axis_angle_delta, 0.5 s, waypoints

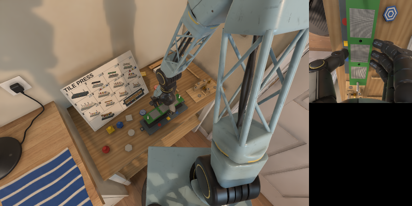R 441 159 895, 1 1 -100, 78 62 1, 53, tips 0 -41 175, 30 36 178, 0 36 178, -30 35 178. Base. Head 1 59. Camera 8 205 1646, 52 1 -85, 2 -100 0

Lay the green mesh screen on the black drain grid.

position: 0.0 0.0 -3.9; gripper: 3.8; thumb: 0.0 1.1 -0.2; index: 0.0 -0.6 -0.1; middle: 0.0 -0.6 -0.1; ring: 0.0 -0.6 -0.1
